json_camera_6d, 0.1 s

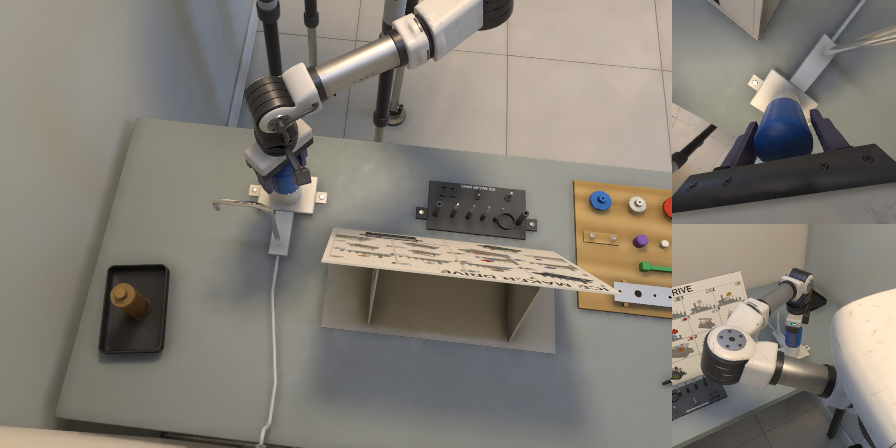R -94 -92 1060, 0 37 93, -73 63 -25, 70. Base. Camera 1901, 0 -36 -93
{"arm": {"position": [-0.094, -0.092, 1.060], "rotation": [0.682, 0.680, -0.272, -0.732, 0.635, -0.249], "gripper": 0.070}, "base": [0.000, 0.000, 0.000]}

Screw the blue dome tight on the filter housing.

{"arm": {"position": [-0.094, -0.092, 1.060], "rotation": [0.760, 0.604, -0.241, -0.650, 0.707, -0.277], "gripper": 0.030}, "base": [0.000, 0.000, 0.000]}
